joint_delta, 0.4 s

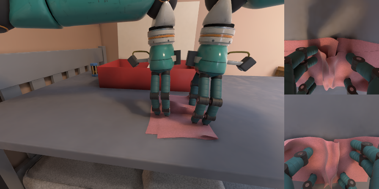R joints 102 53 -77 105 -91 79 75, 478 -82 817, -2 8 -100, -100 2 2, 68, tips 0 -44 145, 12 42 147, -12 42 147. L joints 96 36 -64 92 -99 90 65, 492 -3 817, -4 -10 -99, 99 -15 -2, 52, tips 0 35 145, 12 -33 146, -12 -34 147. Torso joints 400. Base. Head 8 22. Camera 190 13 965, 92 13 -37, 14 -99 0

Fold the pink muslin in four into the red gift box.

R498503500510498500507521t500488499i500512499m500507500 L497502499508499499506515t500508500i500489500m500494500
